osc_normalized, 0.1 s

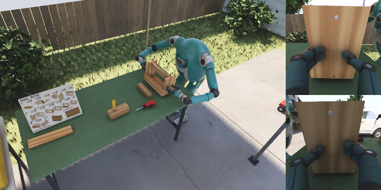R 442 -179 120, 1 100 -1, 100 -1 7, 52, tips 0 -34 145, 12 34 147, -12 35 147. L 439 190 122, 2 -100 0, -100 -2 -7, 50, tips 0 33 145, 12 -34 147, -12 -34 147. Base. Camera 1527 1215 1359, -43 -59 -68, -83 55 5

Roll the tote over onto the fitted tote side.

[0.003, 0.003, -0.024, 0.000, 0.015, -0.004, 0.08, 0.000, 0.000, 0.000, 0.000, 0.000, 0.000, 0.000, -0.006, 0.000, 0.005, 0.001, -0.021, 0.004, 0.013, 0.000, 0.14, 0.000, 0.007, 0.000, 0.000, 0.006, -0.001, 0.000, 0.000, 0.000, 0.000, 0.000, 0.000]
